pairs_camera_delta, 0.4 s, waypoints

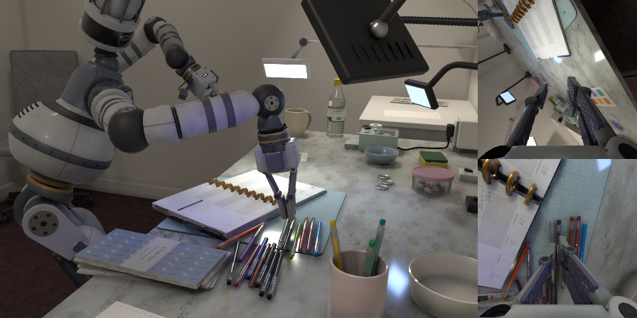R 101 106 980, 20 95 24, 95 -13 -27, 2. L -24 -135 1358, 69 71 -14, -25 42 87, 35. Camera 432, 0 -96 -29

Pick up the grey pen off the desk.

R: position x=+2 y=+6 z=-1 grip=+4 | L: position x=+0 y=+0 z=+0 rotation rx=-0.1 ry=-0.1 rz=+0.0
